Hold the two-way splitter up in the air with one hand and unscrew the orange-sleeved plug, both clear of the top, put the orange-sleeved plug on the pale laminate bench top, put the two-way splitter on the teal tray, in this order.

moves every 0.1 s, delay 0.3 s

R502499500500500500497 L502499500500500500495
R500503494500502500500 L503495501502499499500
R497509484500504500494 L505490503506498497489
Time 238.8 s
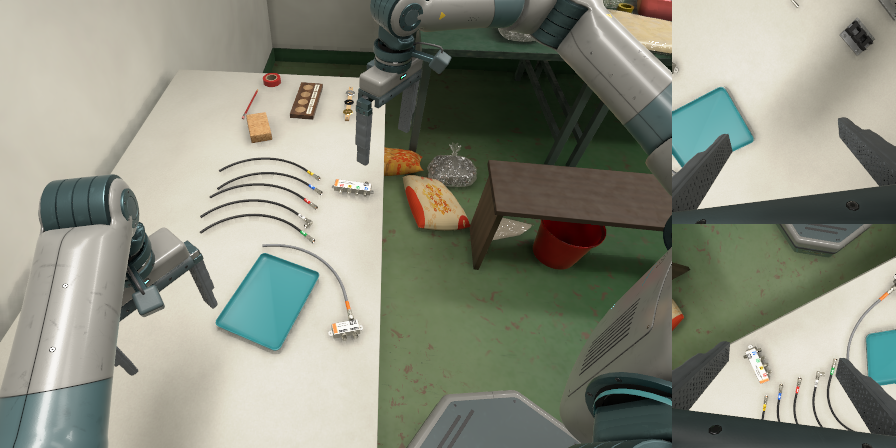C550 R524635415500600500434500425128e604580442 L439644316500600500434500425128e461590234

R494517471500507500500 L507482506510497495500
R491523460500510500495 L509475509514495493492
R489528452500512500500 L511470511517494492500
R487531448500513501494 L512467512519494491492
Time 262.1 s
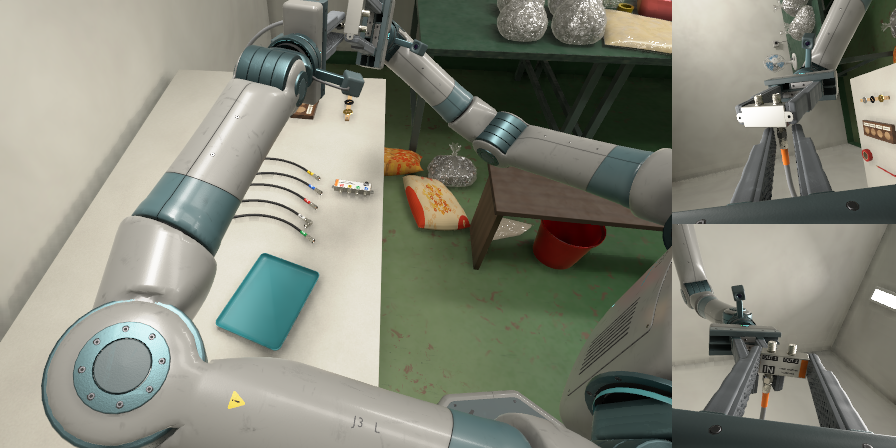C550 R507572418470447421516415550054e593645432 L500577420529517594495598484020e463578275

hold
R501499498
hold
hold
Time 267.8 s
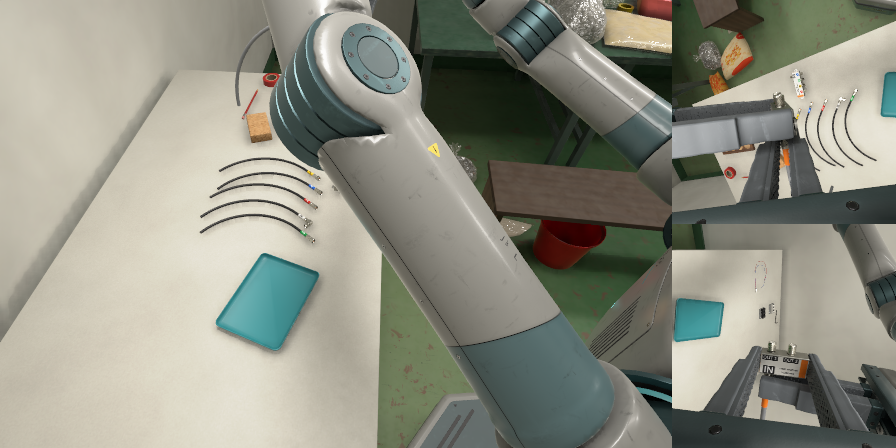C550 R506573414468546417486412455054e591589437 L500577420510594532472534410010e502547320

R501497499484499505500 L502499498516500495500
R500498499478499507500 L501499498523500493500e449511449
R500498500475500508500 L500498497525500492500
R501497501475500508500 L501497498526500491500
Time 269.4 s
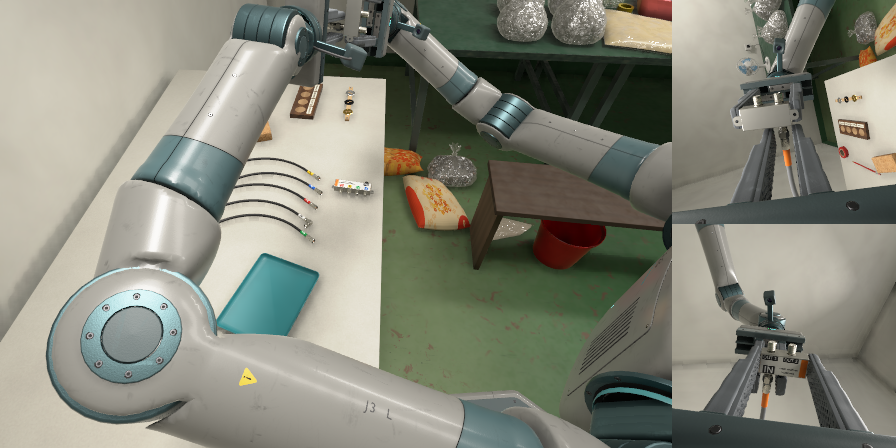C550 R507572417469455417514411543054e594640435 L500576421528526592492597475020e464575276

R502498497515500496500 L503500499486500505500
R502497496522500493500 L503500499479500507500
R501498495524500492500 L502500498476500508500
R500499495525500492500 L501500498475500508500
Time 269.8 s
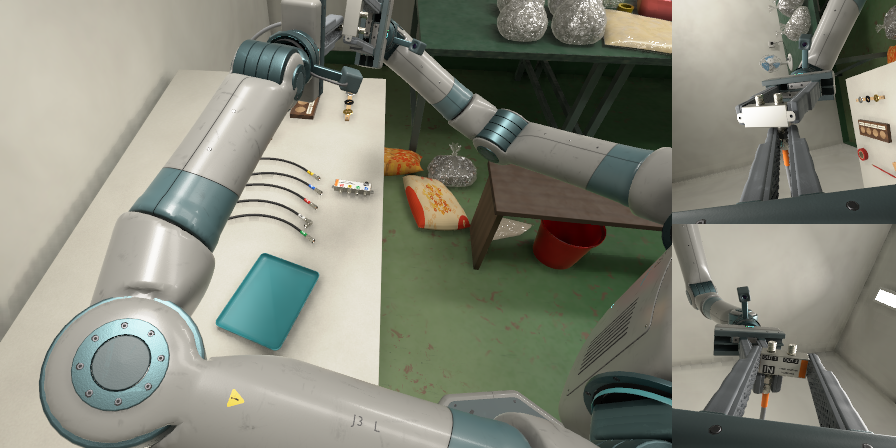C550 R507572417469453417514412545054e594641434 L500577420529524593493597477010e464575276

R500499495525500492500 L501500498474500508500
R500499495525500492500 L501500498475500508500
R500499496525500492500 L501499499475500508500
R500500496525500492500 L501499499475500508500
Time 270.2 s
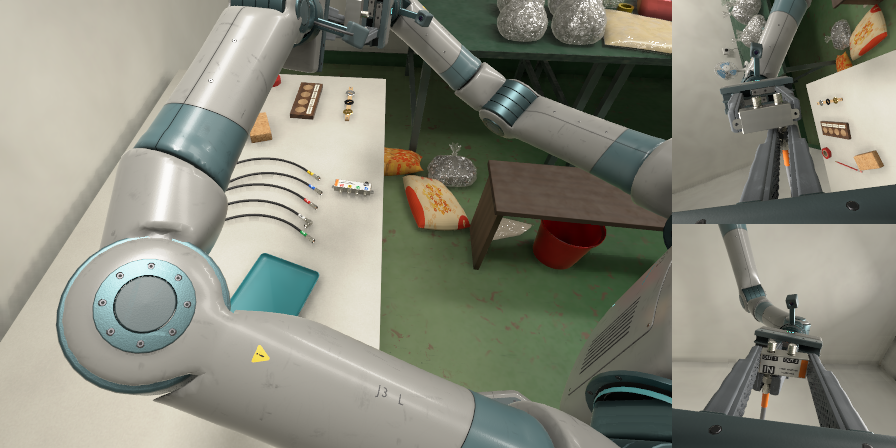C550 R507572416466480408506402519054e594625439 L500577420526551582485586451010e470564283

R500500495525500492500 L500499499475500508500
R500501495525500492500 L500500498475500509500e544474549
R500501495525500493500 L499500498476500509500
R500501495525500493500 L499500498476499509500
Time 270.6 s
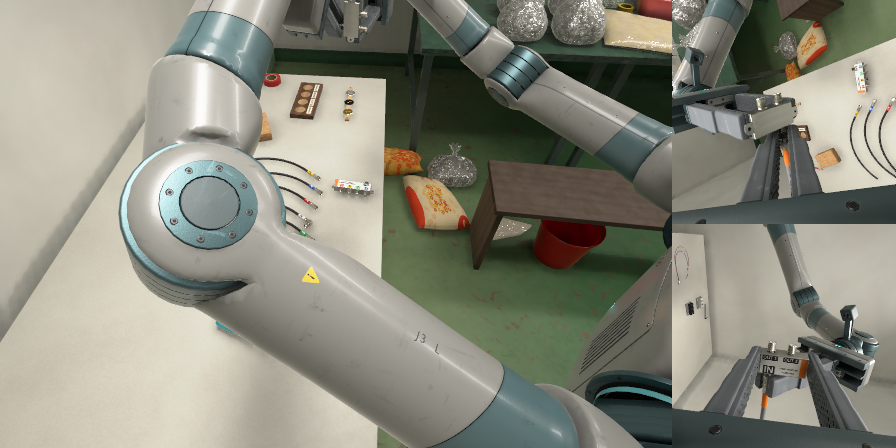C550 R506572415466511407497401490054e593608440 L500577420521575563478566429010e480554297

R500501495523500493500 L499499498478499508500
R500500496516500495500 L500499498484499506500
R500500496507500498500 L501499498493499503510
R500499497495499502500 L501500498505500499500
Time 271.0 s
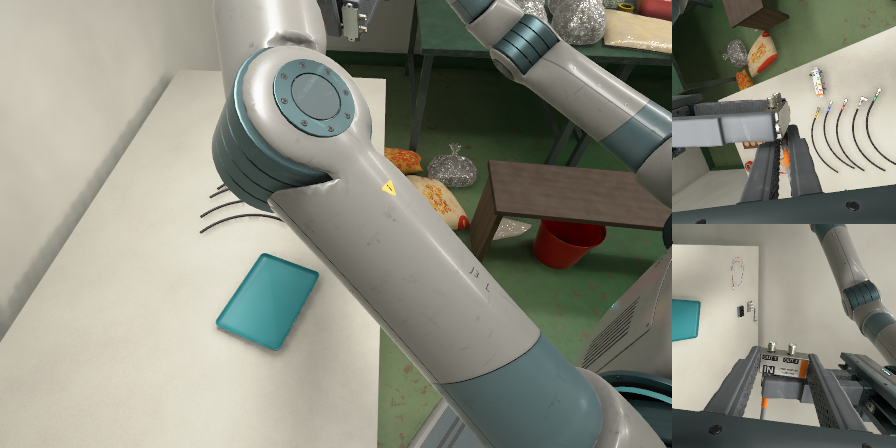C550 R506573414468540414488408462054e591592438 L500577420513591539473541413010e497547314

R500498498485499505500 L500499498515500496500
R500497500478500507500 L499499498522500493500
R501497500475500507500 L500498498525500492500e451516448
R502497501475500508500 L501498499526500492500
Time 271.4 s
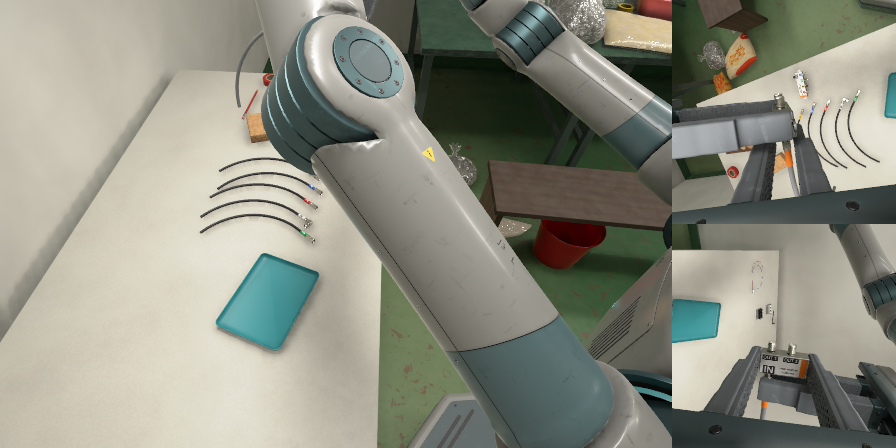C550 R506573414468540414489409461054e590592438 L500578420512592538472540413020e497547314

R503497502475500508500 L502497499526500492500
R503497502475500508500 L502497499526500491500
R502498502475500508500e503548498 L501497499526500491500
R502498502475499508500 L501498499525501491500
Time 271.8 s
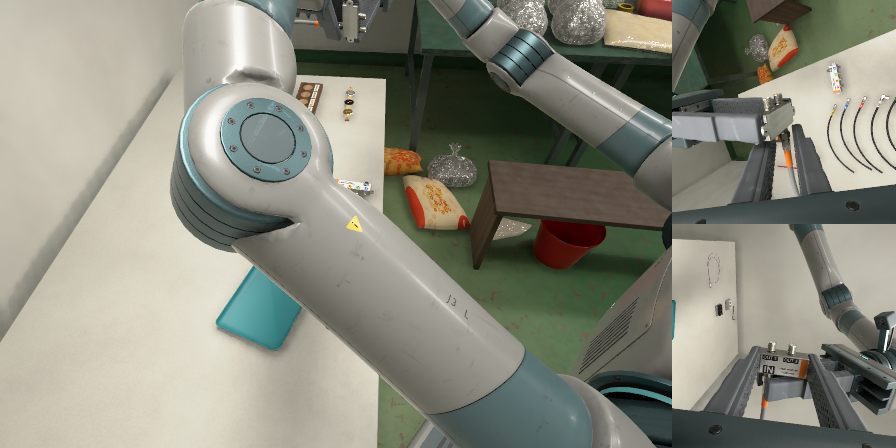C550 R506572415466512407497401488054e593607440 L500577420519576562477565428020e482552297

R502498502474500508500 L501498499525501492500
R502499502474500508500 L502498499525501492500
R502499502475500508500 L501497498525500492500e478538475
R503499503475500508500 L501498498525500491500
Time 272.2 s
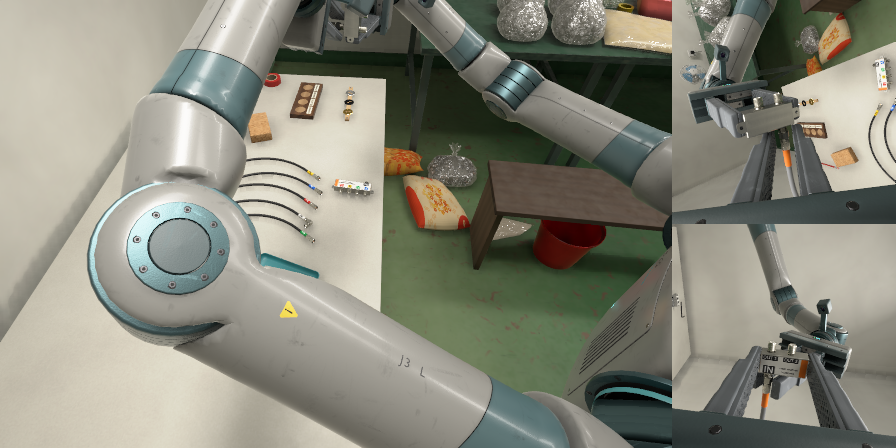C550 R507572416466483408505402517054e594624439 L500577421525553581484585449020e471563284

R502499502476500508500 L501498498524500492500
R502500502483500506500 L502498498517500494500
L502498498510501497500
hold
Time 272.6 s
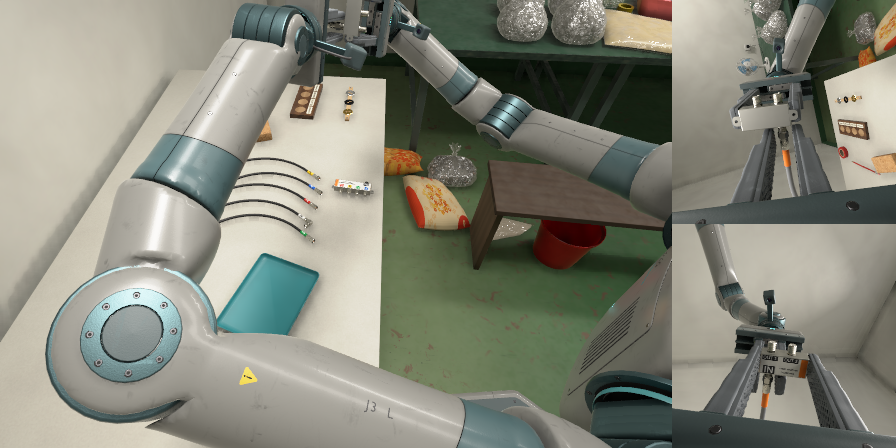C550 R507572417468454417514411544054e594641435 L500577420528526592492596475020e464574276

hold
hold
hold
R500499497508500497500 L502499500492499503479
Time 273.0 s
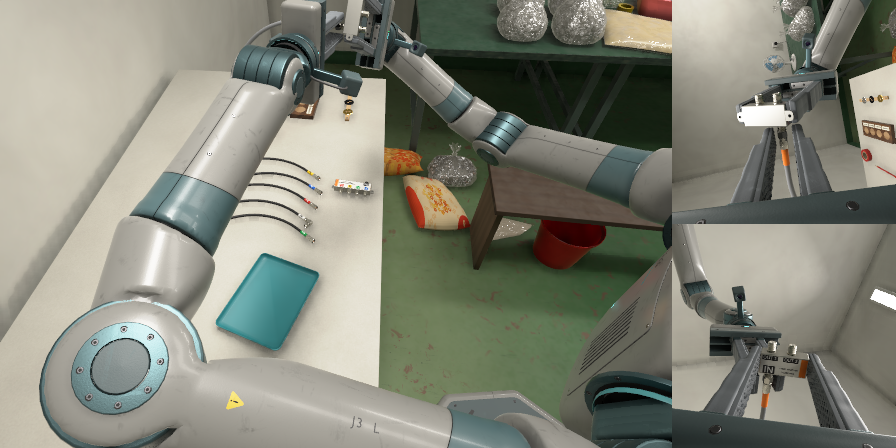C550 R507572418470447421516415551054e593645432 L500576420530517594495598483020e463578274

R500498496516500495500 L502500500484499505500
R501497495522500493500 L502499499478500507500
R502498495525500492500 L502500498476500508500e517468524
R501499495525500492500 L502500498475500508500
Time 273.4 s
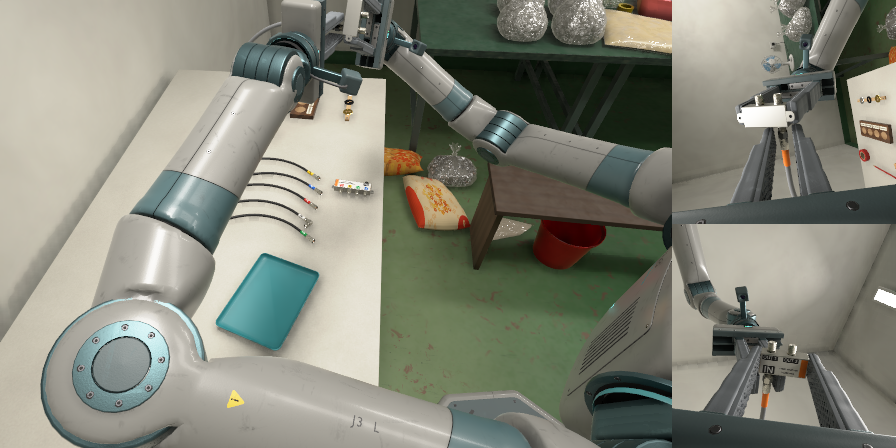C550 R507572417469453417514412545054e594642434 L500577420529524593493597477011e464575276

R500499495525500492500 L501500498475500508500
R500499495525500492500 L500499498475500508500
R500500495525500492500 L500499498475500508500
R500500496525500492500 L500499499475500508500
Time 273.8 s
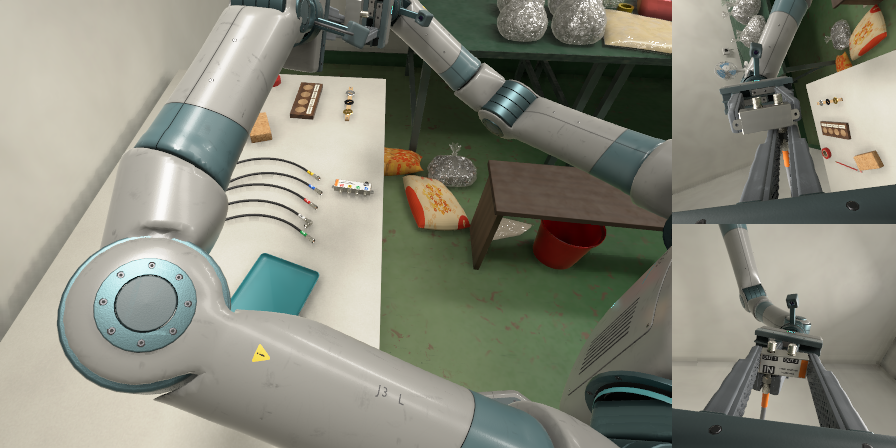C550 R507572416466480408506402519054e594625439 L500577420526551582485586451010e470564283

R501501496525500492500 L500499499475500508500e539471546
R500501495525500492500 L500499499476500509500
R500501495525499492500 L499499498476499509500
R500501495525499492500 L499499498476499509500
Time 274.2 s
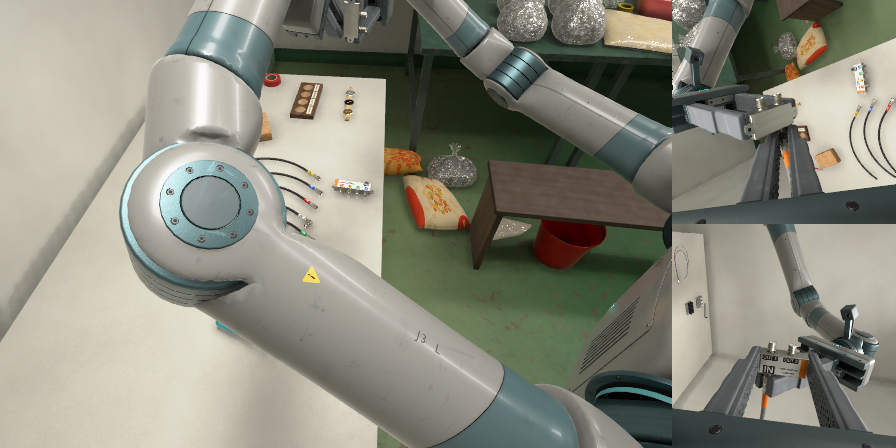C550 R506572415465510407497401490054e593609440 L500577420521575563478566429010e481554297

R500501495523500493500 L499499498477499508500
R501501496516500495500 L500499498484500506500
R501500496507500498500 L501499498493500503510
R500499497495499502500 L500499498506499499500
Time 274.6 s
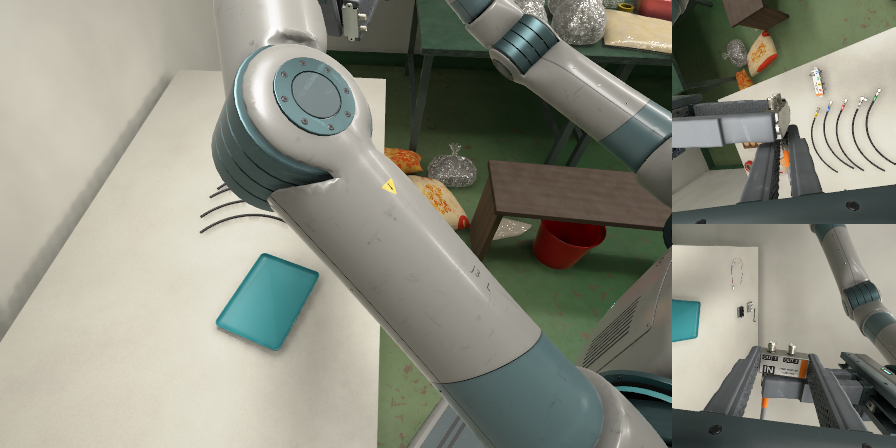C550 R506573415468540414488408462054e590592438 L500577420513591539473541413010e497547314

R499498497485499505500 L499499498516499496500
R499497499478500507500 L499499498522500493500e453511451
R501497500475500507500e506541508 L500498498525500492500
R503497502475500508500 L502498499525500492500
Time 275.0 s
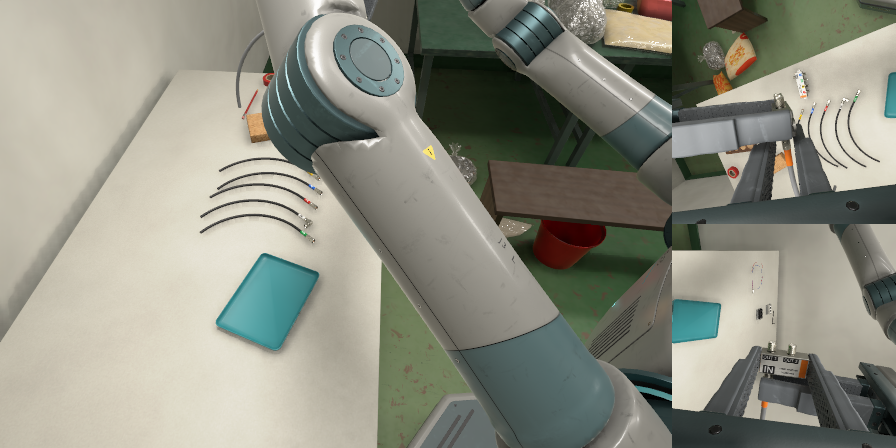C550 R506573414468540414488409461054e590592438 L500577420512591539473540413020e497547314

R504497502475500508500 L503498499526500492500
R503497502475500508500 L502498499526500491500
R502498501475500508500 L501498499526501491500
R501498501475500508500 L500498498525501491500
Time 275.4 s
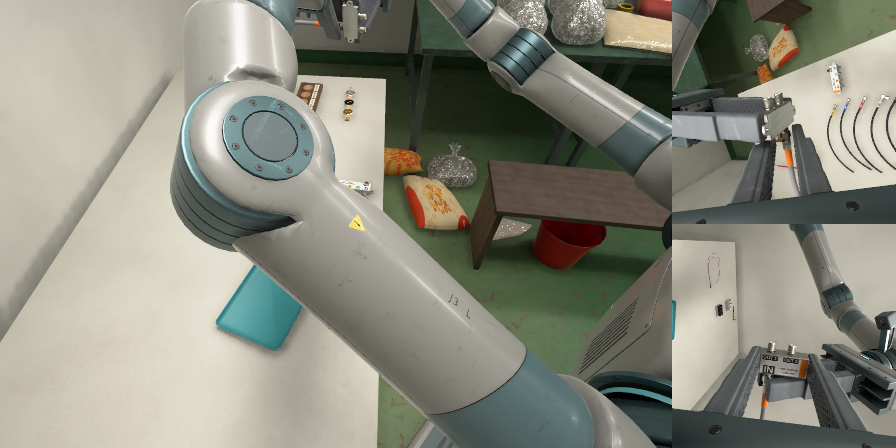C550 R507573415466512407497401488054e593607441 L500577420518576562477565427020e482552297

R501498502475500508500 L501497498525501492500
R502498503475500508500 L501498499525500492500e475537472
R503499503475499508500 L502497499525500492500
R503499502475499508500 L501498499525500492500
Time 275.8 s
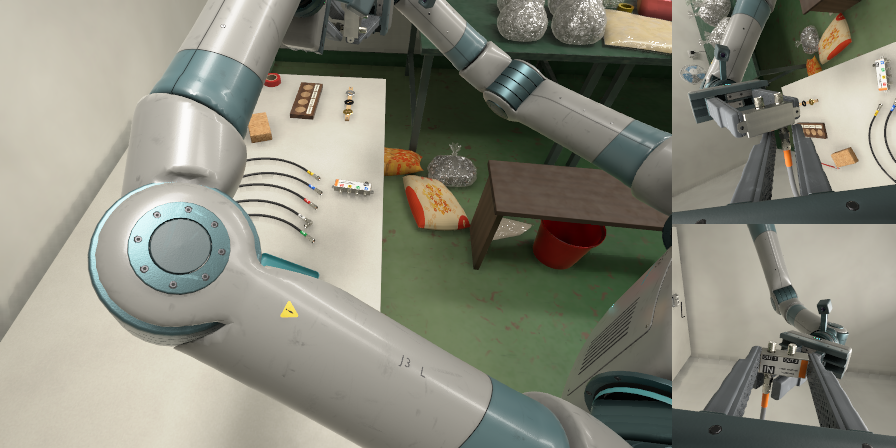C550 R507572416466483408505401516054e595624440 L500577420525553581484585449020e471563284

R502500502476500508500 L501498498524501492500
R501499501482500506500 L501499498518501494500
R501499501491500503500 L502499498509501497479
R502498498504500499500 L502498499496500501500
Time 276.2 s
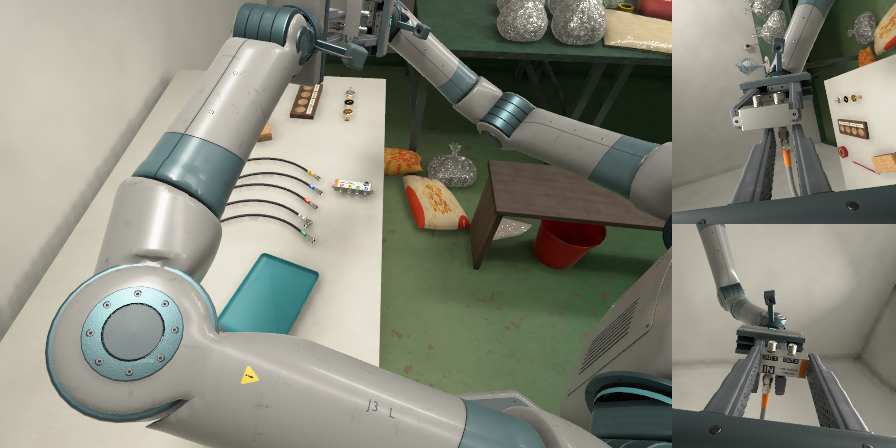C550 R507572417469455416513411543054e594640435 L500577421528526592492596475020e465574276

R502498497515500496500 L503499499485500505500
R502498496522500494500 L503499499478500507500e514470519
R501498495525500492500 L502500498476500508500
R500499495526500492500 L502500498475500508500
